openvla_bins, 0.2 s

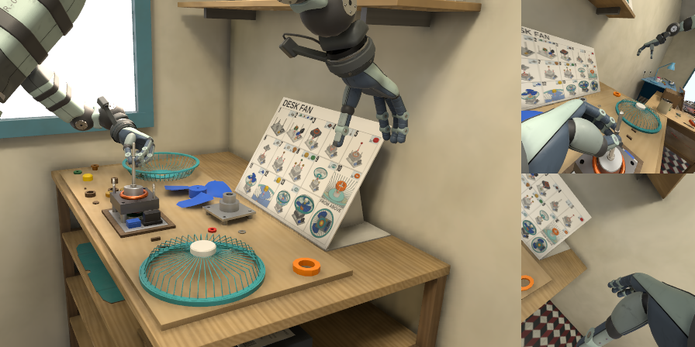R 153 -53 721, -4 95 30, 86 -12 50, 81, tips 13 -10 103, 18 89 104, 3 90 105, -11 90 102. L -292 -30 1145, -2 69 -73, -100 -6 -4, 2, tips 11 -30 104, 20 -45 105, 4 -44 105, -8 -35 48. Base. Camera 469, 4 -95 -30

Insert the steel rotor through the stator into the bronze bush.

128 128 128 128 128 128 255 128 128 128 128 128 128 128 128 128 128 128 128 127 130 125 128 128 128 0 128 128 128 128 128 128 128 128 128 128 127 127 128 128 128
